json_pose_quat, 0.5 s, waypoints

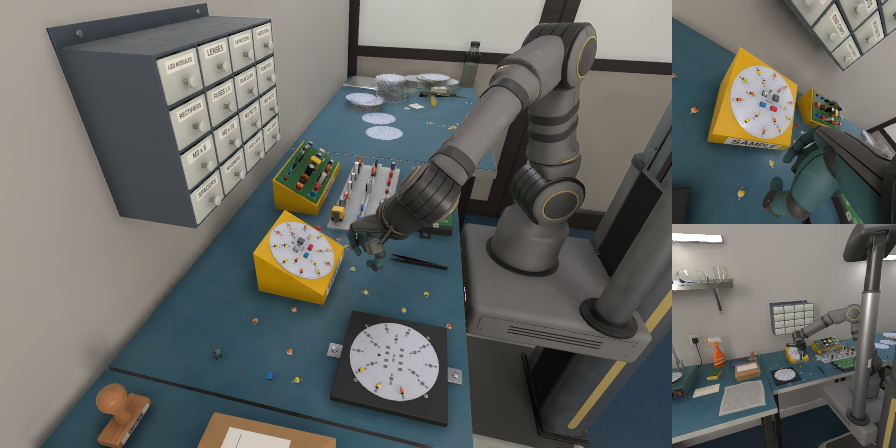R 382 208 57, 0 0 -100, 71 -70 0, 12, tips 14 22 91, 14 57 91, 6 36 63. Base. Camera 325 704 488, 18 -80 -58, -97 -22 1
{"arm": {"position": [0.382, 0.208, 0.057], "rotation": [0.001, -0.923, -0.384, -0.001], "gripper": 0.012, "thumb": [0.014, 0.022, 0.091], "index": [0.014, 0.057, 0.091], "middle": [0.006, 0.036, 0.063]}, "base": [0.000, 0.000, 0.000]}

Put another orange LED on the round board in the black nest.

{"arm": {"position": [0.429, 0.123, 0.044], "rotation": [0.001, -0.823, -0.568, 0.000]}}
